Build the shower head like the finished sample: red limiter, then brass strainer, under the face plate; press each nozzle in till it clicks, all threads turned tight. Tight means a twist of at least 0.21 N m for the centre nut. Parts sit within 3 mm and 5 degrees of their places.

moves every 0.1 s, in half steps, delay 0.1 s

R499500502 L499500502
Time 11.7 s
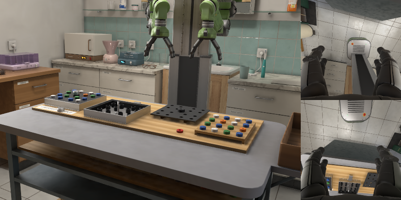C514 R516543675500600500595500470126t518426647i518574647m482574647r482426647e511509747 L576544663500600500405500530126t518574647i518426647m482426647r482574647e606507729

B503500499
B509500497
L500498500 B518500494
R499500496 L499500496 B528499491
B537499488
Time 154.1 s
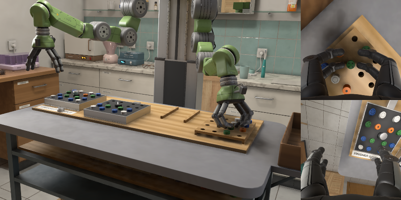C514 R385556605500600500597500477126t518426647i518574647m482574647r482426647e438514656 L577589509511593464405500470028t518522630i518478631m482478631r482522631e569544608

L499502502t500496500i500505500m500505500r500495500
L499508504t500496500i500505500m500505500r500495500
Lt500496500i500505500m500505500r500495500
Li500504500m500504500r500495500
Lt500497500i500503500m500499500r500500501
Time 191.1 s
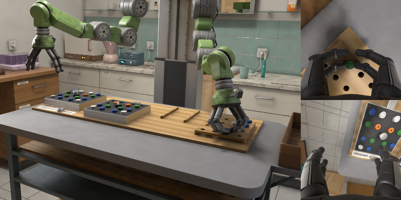C514 R385556605500600500597500477126t518426647i518574647m482574647r482426647e438514656 L571588497511593464405500469009t518514629i518489628m482483630r482516630e566539596

L491420510i500502499
L480410519
L454422536
L430446552
L417474561
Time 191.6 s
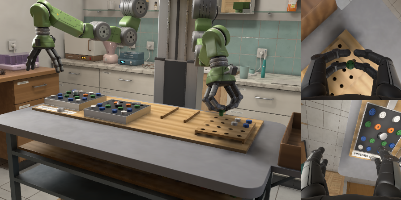C514 R385556605500600500597500477126t518426647i518574647m482574647r482426647e438514656 L562569504511592464405499469005t518513628i518492627m482483630r482515630e562536600

L412490563
L411498567
L411500567
L411502567
L411502565
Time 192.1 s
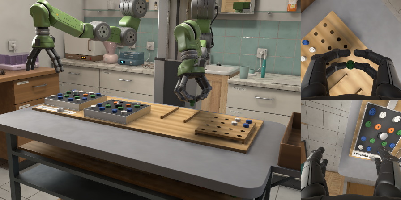C514 R384556605500600500597500477126t518426647i518574647m482574647r482426647e438514656 L538568520512592464405500469005t518513628i518492627m482483630r482515630e554540611

L411500565
L411500565
L413500566
L413500566
L414498564
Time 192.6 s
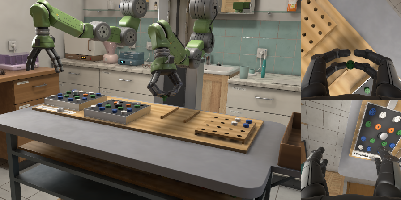C514 R384556605500600500597500477126t518426647i518574647m482574647r482426647e438514656 L515568537512592464405500469005t518513628i518492627m482483630r482515630e547541619

L414500564
L414500564
L413500566
L414498564
L414498564
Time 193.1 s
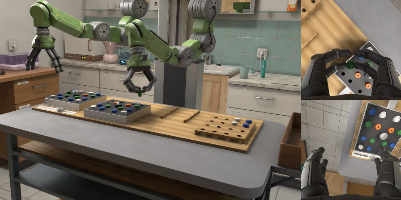C514 R384556605500600500597500477126t518426647i518574647m482574647r482426647e438514656 L491568554512592464405500469005t518513628i518492627m482483630r482515630e538539624

L414500564
L414500564
L414500564
L419506561
L435528549
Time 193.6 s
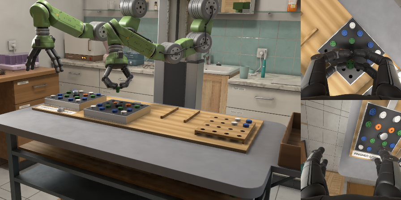C514 R384556605500600500597500477126t518426647i518574647m482574647r482426647e438514656 L468569570512592464405501469005t518513628i518492627m482483630r482515630e525535627

L454550536
L477556522
L493548508
L501528502
hold
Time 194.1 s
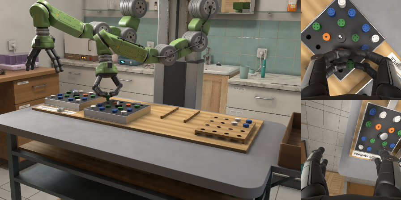C514 R384556605500600500597500477126t518426647i518574647m482574647r482426647e438514656 L461581575512593464405500469005t518513628i518492627m482483630r482515630e522539629

L502500501
hold
hold
L504502499
L507506498
L506506500
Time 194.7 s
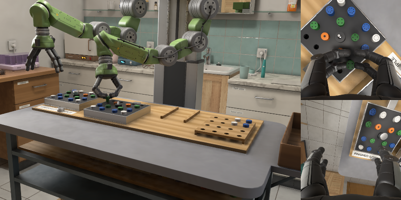C514 R384556605500600500597500477126t518426647i518574647m482574647r482426647e438514656 L460582575512593464405500469005t518513628i518492627m482483630r482515630e522539629

L504504501
L502502501t500502501i500497501m500505498r500496498
L502502501t500506501i500491502m500500499r500501499
Lt500508502i500488503m500496500r500505500
Lm500495500r500506500
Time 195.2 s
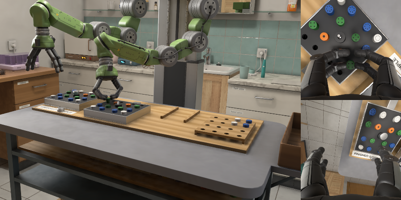C514 R384556605500600500597500477126t518426647i518574647m482574647r482426647e438514656 L461583575512593464405500469014t518517629i518486628m482482630r482517630e523540629

Li500494502m500495501
Lm500498501
hold
Lr500499500
Lr500499500
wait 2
L504498499
hold
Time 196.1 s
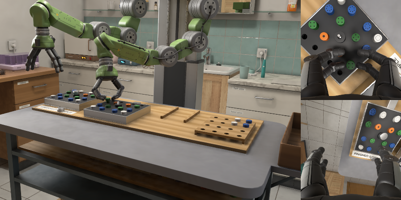C514 R384556605500600500597500477126t518426647i518574647m482574647r482426647e438514656 L461583575512593464405500469027t518521630i518479631m482478631r482521630e523540629

hold
hold
L501484502t500495500i500505500m500506500r500495500
L501472502
L501476502i500505499m500506499r500495500
Lt500497500i500505499m500506499r500495500
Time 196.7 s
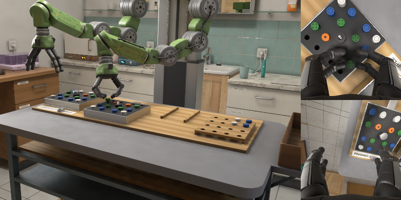C514 R384556605500600500597500477126t518426647i518574647m482574647r482426647e438514656 L461580575511593464405500469018t518517630i518483631m482483631r482517630e522539629

Li500505500m500505500r500495500
L502500499t500497500i500505500m500505500r500495500
L504510499t500497500i500505500m500504500r500496500
L504520499t500496500i500503500r500497500
L506526500t500496500
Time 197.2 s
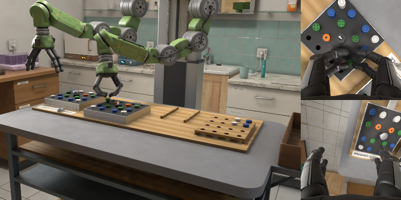C514 R384556605500600500597500477126t518426647i518574647m482574647r482426647e438514656 L461581575512593464405500469008t518513631i518489630m482490630r482511630e522539629

L508530500t500497498i500506497m500506497r500494497
L509532498t500492495i500514492m500513493r500487493
L509536498t500490492i500518488m500516491r500484491
L509532498t500501502i500495503m500496504r500503504
Lm500495506r500505506
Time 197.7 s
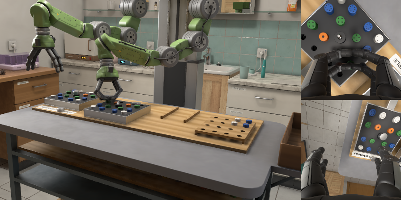C514 R385556606500600500597500477126t518426647i518574647m482574647r482426647e438514656 L461585574511593464405499469000t518508628i518496627m482495626r482506626e523541629

Lt500502503m500493507r500506507
Lt500501501m500492508r500507508
L508520502m500491508r500508508
L505498504m500490509r500510509
L503472503t500503500i500497500m500486509r500514509
